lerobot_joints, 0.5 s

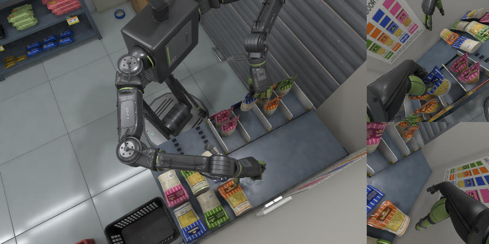R joints 84 51 -75 82 94 -57 -50, 613 -255 202, 37 -14 -92, 36 93 0, 95, tips 15 -9 124, 24 101 126, 6 103 126, -10 40 66, -21 39 60. L joints 113 37 -105 119 74 -57 57, 446 46 215, 0 1 -100, -84 54 0, 1, tips 18 -38 125, 21 -54 125, 4 -53 124, -13 -86 122, -27 -88 109. Torso joints 460. Base. Camera 565 -520 1170, -27 28 -92, 79 61 -4
{"right_j1.pos": 84.1, "right_j2.pos": 51.2, "right_j3.pos": -75.3, "right_j4.pos": 81.6, "right_j5.pos": 94.4, "right_j6.pos": -57.4, "right_j7.pos": -49.7, "right_grip.pos": 99, "right_thumb_x.pos": 14.9, "right_thumb_y.pos": -8.6, "right_thumb_z.pos": 124.1, "right_index_x.pos": 23.9, "right_index_y.pos": 100.9, "right_index_z.pos": 125.9, "right_middle_x.pos": 6.5, "right_middle_y.pos": 102.5, "right_middle_z.pos": 125.6, "right_ring_x.pos": -10.0, "right_ring_y.pos": 40.3, "right_ring_z.pos": 65.9, "right_little_x.pos": -21.3, "right_little_y.pos": 39.3, "right_little_z.pos": 59.5, "left_j1.pos": 112.6, "left_j2.pos": 36.8, "left_j3.pos": -105.5, "left_j4.pos": 118.8, "left_j5.pos": 74.2, "left_j6.pos": -56.9, "left_j7.pos": 57.4, "left_grip.pos": 1, "left_thumb_x.pos": 18.4, "left_thumb_y.pos": -37.5, "left_thumb_z.pos": 124.7, "left_index_x.pos": 20.9, "left_index_y.pos": -54.2, "left_index_z.pos": 125.0, "left_middle_x.pos": 3.9, "left_middle_y.pos": -53.0, "left_middle_z.pos": 123.7, "left_ring_x.pos": -12.8, "left_ring_y.pos": -85.9, "left_ring_z.pos": 121.7, "left_little_x.pos": -27.5, "left_little_y.pos": -88.3, "left_little_z.pos": 109.2, "t1.pos": 460.0, "forward.pos": 0.0, "left.pos": 0.0, "turn_left.pos": 0.0}

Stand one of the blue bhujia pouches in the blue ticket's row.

{"right_j1.pos": 77.1, "right_j2.pos": 40.4, "right_j3.pos": -71.4, "right_j4.pos": 46.6, "right_j5.pos": 106.6, "right_j6.pos": -66.3, "right_j7.pos": -72.2, "right_grip.pos": 99, "right_thumb_x.pos": 14.9, "right_thumb_y.pos": -8.7, "right_thumb_z.pos": 124.2, "right_index_x.pos": 24.0, "right_index_y.pos": 101.5, "right_index_z.pos": 125.8, "right_middle_x.pos": 6.5, "right_middle_y.pos": 102.7, "right_middle_z.pos": 125.6, "right_ring_x.pos": -10.0, "right_ring_y.pos": 40.3, "right_ring_z.pos": 65.9, "right_little_x.pos": -21.1, "right_little_y.pos": 39.4, "right_little_z.pos": 59.6, "left_j1.pos": 103.1, "left_j2.pos": 37.2, "left_j3.pos": -109.8, "left_j4.pos": 122.1, "left_j5.pos": 58.1, "left_j6.pos": -54.0, "left_j7.pos": 65.5, "left_grip.pos": 0, "left_thumb_x.pos": 18.8, "left_thumb_y.pos": -41.2, "left_thumb_z.pos": 124.0, "left_index_x.pos": 20.6, "left_index_y.pos": -51.9, "left_index_z.pos": 124.3, "left_middle_x.pos": 4.0, "left_middle_y.pos": -52.1, "left_middle_z.pos": 123.3, "left_ring_x.pos": -12.7, "left_ring_y.pos": -85.5, "left_ring_z.pos": 121.7, "left_little_x.pos": -27.4, "left_little_y.pos": -88.3, "left_little_z.pos": 109.2, "t1.pos": 459.7, "forward.pos": -0.1, "left.pos": 0.1, "turn_left.pos": 0.0}
